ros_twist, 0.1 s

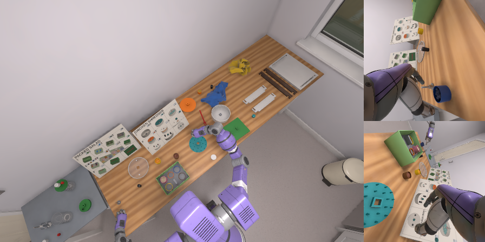R 569 -327 187, 58 -10 -81, 17 98 0, 32, tips 16 14 124, 15 79 126, 6 44 74, -10 40 66. L 447 483 79, 55 40 -73, -60 80 0, 41, tips 15 -8 124, 15 -86 126, 7 -43 74, -10 -40 66. Base. Camera 202 -55 1471, 36 -17 -92, -61 -79 -9

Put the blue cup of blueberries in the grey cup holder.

right_twist: {linear: {x: 0.000, y: 0.000, z: 0.000}, angular: {x: 0.00, y: 0.00, z: 0.00}}
right_gripper: {position: 0.032}
right_thumb: {thumb_x: 0.000, thumb_y: 0.000, thumb_z: 0.000}
right_index: {index_x: 0.000, index_y: 0.000, index_z: 0.000}
right_middle: {middle_x: 0.000, middle_y: 0.000, middle_z: 0.000}
right_ring: {ring_x: 0.000, ring_y: 0.000, ring_z: 0.000}
left_twist: {linear: {x: 0.000, y: 0.000, z: 0.000}, angular: {x: 0.00, y: 0.00, z: 0.00}}
left_gripper: {position: 0.042}
left_thumb: {thumb_x: 0.000, thumb_y: 0.000, thumb_z: 0.000}
left_index: {index_x: 0.000, index_y: 0.000, index_z: 0.000}
left_middle: {middle_x: 0.000, middle_y: 0.000, middle_z: 0.000}
left_ring: {ring_x: 0.000, ring_y: 0.000, ring_z: 0.000}
cmd_vel: {linear: {x: 0.000, y: 0.000}, angular: {z: 0.00}}
